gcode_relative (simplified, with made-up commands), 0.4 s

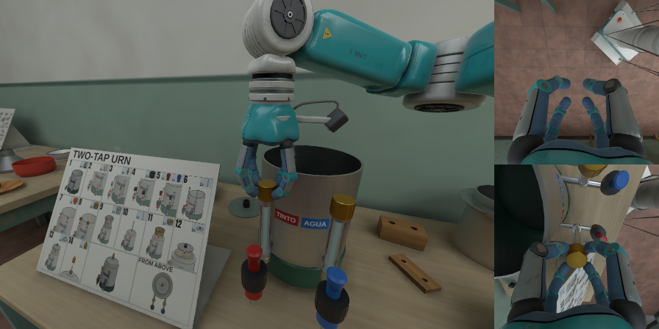R 370 -211 257, 1 0 -100, -3 100 0, 35, tips 0 -24 123, 24 0 123, 0 24 124, -24 0 123. L 354 353 332, 0 -1 -100, -10 -100 1, 30, tips 0 22 123, 22 0 123, 0 -22 123, -22 0 123. Base. Camera 156 -47 394, 80 -48 -35, -51 -86 0

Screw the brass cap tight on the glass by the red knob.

T1 G91 G1 X-1.0 Y0.1 Z12.1 A0.0 B0.1 C12.7 S37.2
T1 M100 (thumb) 0.0 -1.4 0.0
T1 M100 (index) 1.4 0.0 0.0
T2 G91 G1 X0.0 Y0.0 Z0.0 A0.0 B0.0 C0.0 S30.4
